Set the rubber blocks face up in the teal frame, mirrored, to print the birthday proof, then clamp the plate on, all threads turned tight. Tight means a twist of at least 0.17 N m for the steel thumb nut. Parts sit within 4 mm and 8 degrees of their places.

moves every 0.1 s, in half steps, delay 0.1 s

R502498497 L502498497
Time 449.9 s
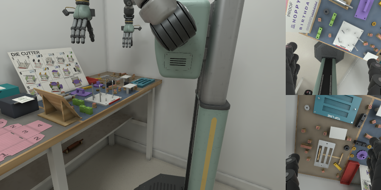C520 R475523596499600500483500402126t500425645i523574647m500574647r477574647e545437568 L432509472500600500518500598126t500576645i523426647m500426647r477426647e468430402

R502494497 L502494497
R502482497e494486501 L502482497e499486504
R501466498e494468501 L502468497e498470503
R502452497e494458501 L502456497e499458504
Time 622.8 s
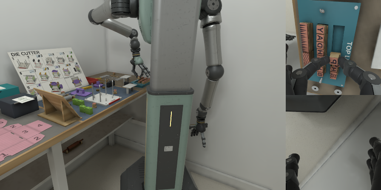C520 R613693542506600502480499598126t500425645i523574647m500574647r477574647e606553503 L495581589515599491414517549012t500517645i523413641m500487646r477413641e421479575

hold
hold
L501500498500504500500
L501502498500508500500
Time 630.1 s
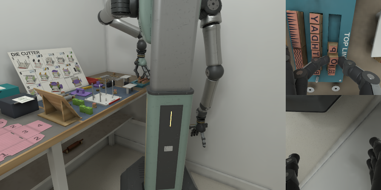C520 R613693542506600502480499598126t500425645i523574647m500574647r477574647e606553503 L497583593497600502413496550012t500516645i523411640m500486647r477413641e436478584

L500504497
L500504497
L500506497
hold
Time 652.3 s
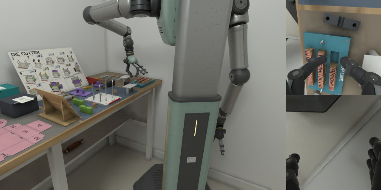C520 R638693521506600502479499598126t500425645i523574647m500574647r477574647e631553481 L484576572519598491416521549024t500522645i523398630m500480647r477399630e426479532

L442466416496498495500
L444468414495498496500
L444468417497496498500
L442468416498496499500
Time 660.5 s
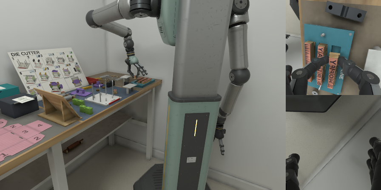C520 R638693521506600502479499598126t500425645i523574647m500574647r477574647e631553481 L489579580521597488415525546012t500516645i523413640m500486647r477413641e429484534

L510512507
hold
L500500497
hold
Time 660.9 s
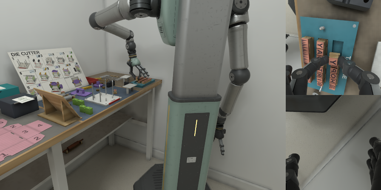C520 R637693521506600502479499598126t500425645i523574647m500574647r477574647e631553481 L491582582521597488415524548012t500516645i523413640m500486647r477413641e432486538

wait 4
L500498497
hold
hold
hold
L501502498502504507500
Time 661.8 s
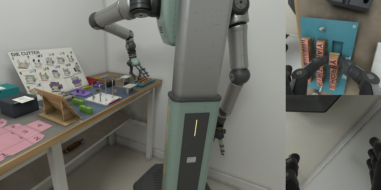C520 R638693521506600502479499598126t500425645i523574647m500574647r477574647e631553481 L491582582521597488415524548012t500516645i523413640m500486647r477413641e432486538

L501506498505506511500
L503508500504504508500
L503506500
L501506498
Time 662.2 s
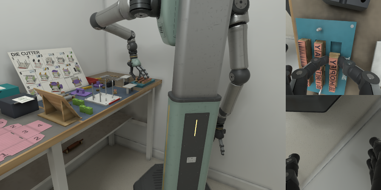C520 R638693521506600502479499598126t500425645i523574647m500574647r477574647e631553481 L491584582516598490416519550012t500516645i523413640m500486647r477413641e433486539

L500504497
L500504500
L502504501
L503504500
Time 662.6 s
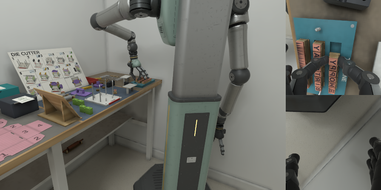C520 R637693521506600502479499598126t500425645i523574647m500574647r477574647e631553481 L491585582516598490416518550012t500516645i523413640m500486647r477413641e434487540

L503502500
hold
hold
hold
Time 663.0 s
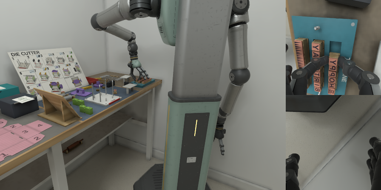C520 R638693521506600502479499598126t500425645i523574647m500574647r477574647e631553481 L491586583516598490416518550012t500516645i523413640m500486647r477413641e434488540

Lt500497499m500504499
L498498499t500499500m500501500
Lt500501500m500499500
Lt500501500
L501498498t500502500m500499500
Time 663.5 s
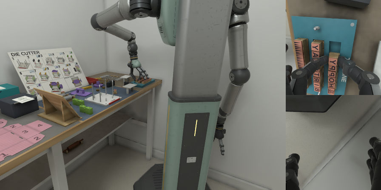C520 R638693521506600502479499598126t500425645i523574647m500574647r477574647e631553481 L491586583516598490416518551014t500517646i523413640m500485648r477413641e434488540

hold
Lt500504499m500496499
Lt500504500
Lt500502499i500493496m500497499r500493496
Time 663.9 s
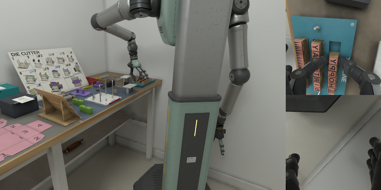C520 R638693521506600502479499598126t500425645i523574647m500574647r477574647e631553481 L491586583516598490416518550018t500519646i523413640m500483647r477413641e434487540

Li500491494m500499500r500489493
L501492498i500490493r500488491
L501482498i500492494
L498468496500502500500t500501500i500494496m500499500r500494495
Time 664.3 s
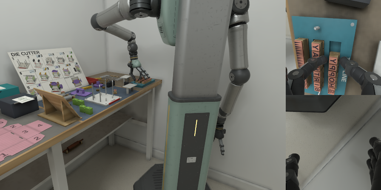C520 R638693521506600502479499598126t500425645i523574647m500574647r477574647e631553481 L491585583516598490416518551022t500521645i523406635m500481647r477404635e434487540

L494454495500506500500i500496497e491470499
L481456486502522501500i500496497r500497498e488452499
L464476471502546504500r500499499e486444495
L446492456502568504500e482458484
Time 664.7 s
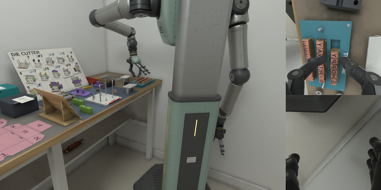C520 R638693521506600502479499598126t500425645i523574647m500574647r477574647e631553481 L489577582515598490420518557024t500521645i523400631m500480647r477398630e432481539

L432496443505584504500e470468466
L429498434506594502500r500497497
L431498428506598502500r500496496
L441498425506598502500r500496496
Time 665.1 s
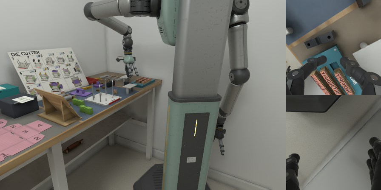C520 R637693521506600502479499598126t500425645i523574647m500574647r477574647e631553481 L475577570505599488466513593024t500522645i523398629m500480647r477401632e426473532

L449498421507598500500r500496496
L458498415507598500500
L464498410507600498500
L472498406505598496500
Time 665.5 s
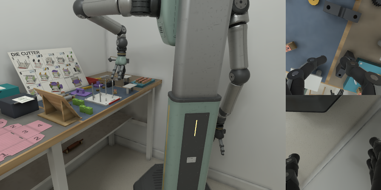C520 R637693521506600502479499598126t500425645i523574647m500574647r477574647e631553481 L463577553497600493537508593024t500522645i523398629m500480647r477400632e417472515

L480498401504598495500
L487498406504592495500
L490500416502582494500
L494510436501562496500
